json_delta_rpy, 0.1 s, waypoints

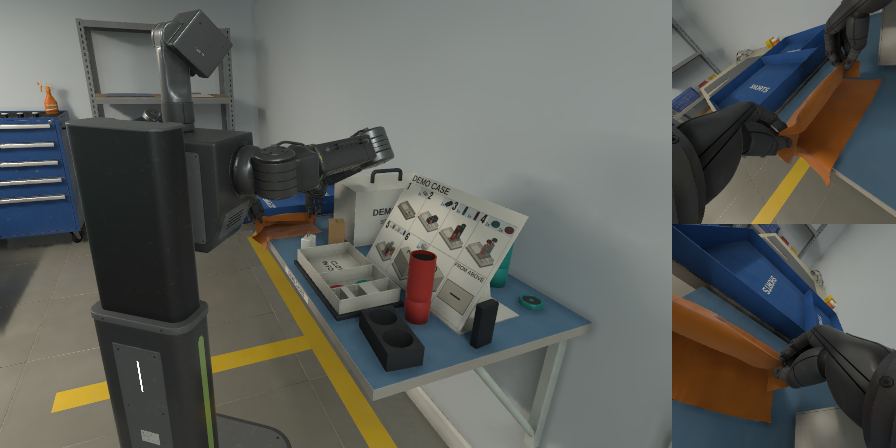R 602 -115 857, 8 4 -100, 89 45 9, 0, tips 14 37 103, 17 50 104, 4 44 106, -11 42 103, -23 43 92. L 479 23 857, 13 -22 -97, -97 -23 -8, 0, tips 14 -46 102, 19 -57 105, 3 -48 105, -11 -48 102, -23 -49 92. Base. Camera -725 -547 1357, 91 23 -36, 26 -97 3

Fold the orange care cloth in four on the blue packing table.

{"right": {"position": {"x": -9.7, "y": -8.5, "z": -26.6}, "rotation": {"roll": 0.0, "pitch": 0.1, "yaw": 0.1}, "thumb": {"thumb_x": 1.2, "thumb_y": 18.0, "thumb_z": -8.6}, "index": {"index_x": -0.4, "index_y": -7.9, "index_z": -2.7}, "middle": {"middle_x": 0.3, "middle_y": -7.2, "middle_z": -3.7}, "ring": {"ring_x": 0.0, "ring_y": 0.1, "ring_z": 0.0}, "little": {"little_x": 0.0, "little_y": -0.4, "little_z": 0.0}}, "left": {"position": {"x": -12.4, "y": -11.0, "z": -26.1}, "rotation": {"roll": -0.1, "pitch": 0.1, "yaw": -0.2}, "thumb": {"thumb_x": 0.6, "thumb_y": -12.9, "thumb_z": -7.1}, "index": {"index_x": -1.0, "index_y": 11.0, "index_z": -3.2}, "middle": {"middle_x": 0.4, "middle_y": 5.3, "middle_z": -2.4}, "ring": {"ring_x": 0.0, "ring_y": -0.6, "ring_z": 0.0}, "little": {"little_x": 0.1, "little_y": -0.1, "little_z": 0.0}}, "base": {"forward": 0.1, "left": 0.3, "turn_left": 0.0}}
